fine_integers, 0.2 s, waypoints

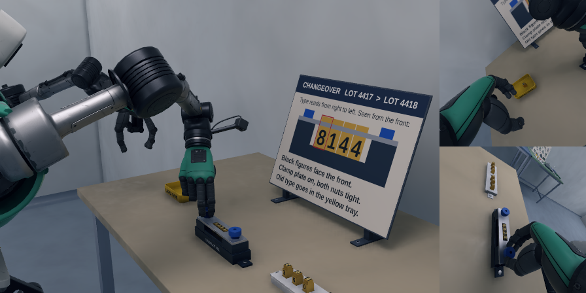R 496 -86 69, 1 0 -100, -48 -88 -1, 17, tips 15 28 124, 24 61 125, 5 60 125, -10 44 56, -22 42 51. L 436 185 165, 0 -1 -100, -100 -1 0, 51, tips 15 -14 124, 23 -80 126, 6 -79 125, -10 -40 66, -21 -39 59. Base. Camera 11 -1055 511, 46 85 -27, 87 -48 -4
49634,-8570,6897,-30361,7807,-180,1750,1549,2830,12417,2368,6132,12522,487,6026,12523,-979,4352,5561,-2220,4215,5092,43634,18475,16482,22269,-22082,54,5054,1506,-1394,12435,2334,-7952,12557,604,-7943,12545,-1007,-4022,6582,-2103,-3938,5918,0,0,0

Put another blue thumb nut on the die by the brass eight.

49683,-8466,6959,-30737,6215,-153,1744,1556,2728,12415,2384,6266,12529,510,6163,12531,-990,4286,5567,-2190,4220,5105,43648,18464,16488,22382,-21998,11,5077,1510,-1400,12436,2428,-7964,12558,701,-7942,12538,-1012,-4026,6552,-2141,-3937,5852,32,14,-2
